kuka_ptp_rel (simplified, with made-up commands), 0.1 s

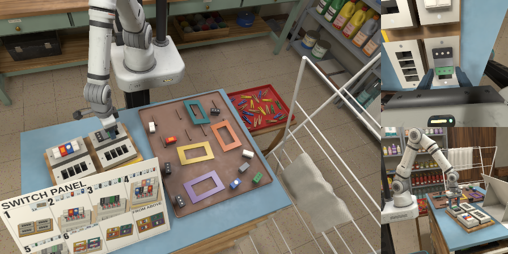R joints 30 23 123 2 35 47, 432 -211 919, 0 3 -100, -98 -19 0, 55. Torso joints 505. Base. Camera 1052 -190 1779, -51 28 -81, 35 93 10

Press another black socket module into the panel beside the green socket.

PTP_REL {A1 -0.77, A2 -1.49, A3 0.06, A4 -0.09, A5 1.45, A6 -0.11}
